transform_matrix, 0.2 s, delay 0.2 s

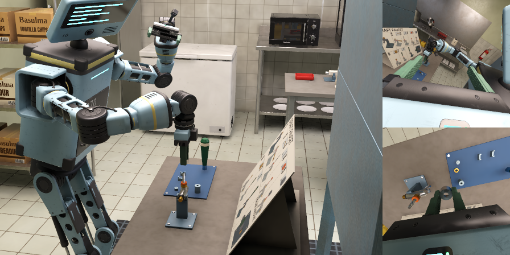R 527 -252 161, 1 1 -100, -4 100 1, 27. L 337 168 506, 21 -97 -12, -94 -23 25, 110. Base. Camera 875 -1691 823, -21 92 -35, 98 22 1
right matrix: -0.999 -0.043 0.011 0.527 -0.043 0.999 0.011 -0.252 -0.012 0.010 -1.000 0.161; gripper: 0.027
left matrix: 0.275 -0.939 0.208 0.337 -0.062 -0.234 -0.970 0.168 0.959 0.254 -0.122 0.506; gripper: 0.110
base: 0.000 0.000 0.000

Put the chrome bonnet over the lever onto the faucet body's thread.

right matrix: -0.998 -0.060 0.011 0.546 -0.060 0.998 0.011 -0.341 -0.012 0.010 -1.000 0.187; gripper: 0.001
left matrix: 0.275 -0.939 0.209 0.337 -0.062 -0.234 -0.970 0.168 0.959 0.254 -0.123 0.506
